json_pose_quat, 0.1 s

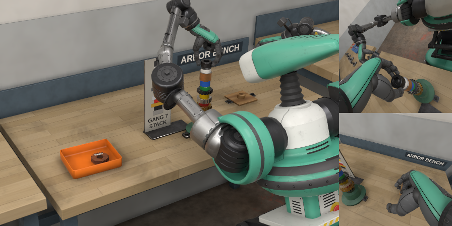R 540 -236 222, 0 49 -87, 100 1 0, 32, tips 15 14 124, 15 79 125, 7 43 74, -10 40 66, -22 39 60. L 549 -4 278, 1 0 -100, 56 83 0, 35, tips 16 -20 124, 24 -70 125, 6 -70 125, -10 -42 56, -22 -42 51. Base. Camera -769 1017 957, 74 -49 -47, -54 -84 2
{"right": {"position": [0.540, -0.236, 0.222], "rotation": [0.181, -0.681, -0.686, -0.181], "gripper": 0.032, "thumb": [0.015, 0.014, 0.124], "index": [0.015, 0.079, 0.125], "middle": [0.007, 0.043, 0.074], "ring": [-0.010, 0.040, 0.066], "little": [-0.022, 0.039, 0.060]}, "left": {"position": [0.549, -0.004, 0.278], "rotation": [0.004, 0.294, 0.956, 0.000], "gripper": 0.035, "thumb": [0.016, -0.020, 0.124], "index": [0.024, -0.070, 0.125], "middle": [0.006, -0.070, 0.125], "ring": [-0.010, -0.042, 0.056], "little": [-0.022, -0.042, 0.051]}, "base": [0.000, 0.000, 0.000]}

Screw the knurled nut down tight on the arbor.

{"right": {"position": [0.539, -0.236, 0.222], "middle": [0.007, 0.044, 0.073], "ring": [-0.010, 0.041, 0.066], "little": [-0.021, 0.039, 0.060]}, "left": {"position": [0.549, -0.004, 0.277], "rotation": [0.004, 0.096, 0.995, 0.000], "gripper": 0.040, "thumb": [0.016, -0.016, 0.124], "index": [0.024, -0.075, 0.125], "middle": [0.006, -0.075, 0.125], "ring": [-0.010, -0.042, 0.057], "little": [-0.021, -0.041, 0.051]}}
